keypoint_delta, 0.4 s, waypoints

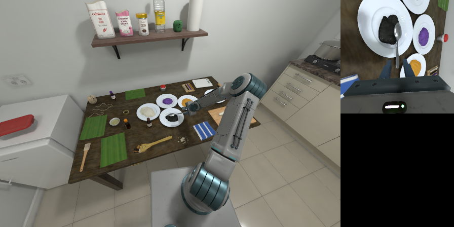R 132 729 668, -31 82 47, -28 -55 78, 32. Base. Camera 840, 0 75 66, 100 0 0

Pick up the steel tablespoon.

R499521512483494502492493504
